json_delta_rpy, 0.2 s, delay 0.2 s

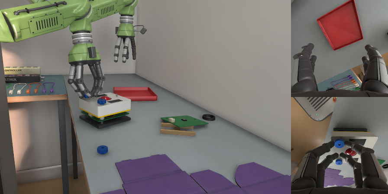R 305 83 92, 18 -10 -98, 49 87 0, 23, tips 18 -19 147, 18 20 147, -18 7 147, -18 -10 147. L 298 445 170, 0 0 -100, 0 -100 0, 126, tips 18 74 147, 18 -74 147, -18 -74 147, -18 74 147. Base. Camera 632 -545 270, -22 94 -26, 97 24 4

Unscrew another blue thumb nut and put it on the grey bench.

{"right": {"position": {"x": -3.8, "y": -1.2, "z": -0.8}, "rotation": {"roll": 0.0, "pitch": -0.1, "yaw": -14.4}, "grip": 0.05, "thumb": {"thumb_x": -0.1, "thumb_y": 6.0, "thumb_z": -1.8}, "index": {"index_x": 0.0, "index_y": -8.9, "index_z": -2.7}, "middle": {"middle_x": 0.0, "middle_y": -7.1, "middle_z": -3.5}, "ring": {"ring_x": 0.0, "ring_y": 4.0, "ring_z": -3.5}}, "left": {"position": {"x": 0.1, "y": 0.3, "z": -0.2}}}
